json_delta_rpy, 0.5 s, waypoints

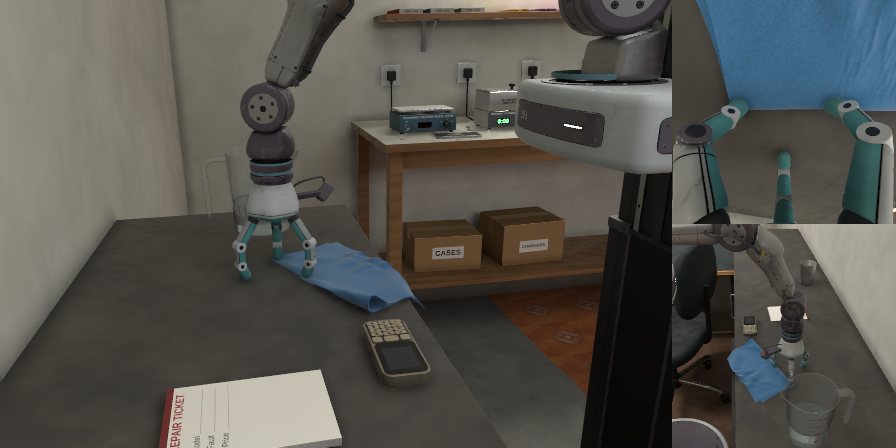R 475 -109 13, 1 0 -100, 11 99 0, 82, tips 0 -46 123, 43 25 123, -41 24 124. Camera 504 660 318, -15 -94 -31, -99 16 -2

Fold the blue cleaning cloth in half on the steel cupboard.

{"arm": {"position": {"x": 61.0, "y": 0.0, "z": 3.7}, "rotation": {"roll": -0.1, "pitch": -0.7, "yaw": 0.5}, "grip": 0.67, "thumb": {"thumb_x": 0.0, "thumb_y": -0.5, "thumb_z": 0.1}, "index": {"index_x": -2.5, "index_y": -1.7, "index_z": 0.6}, "middle": {"middle_x": 0.1, "middle_y": 0.0, "middle_z": 0.1}}}
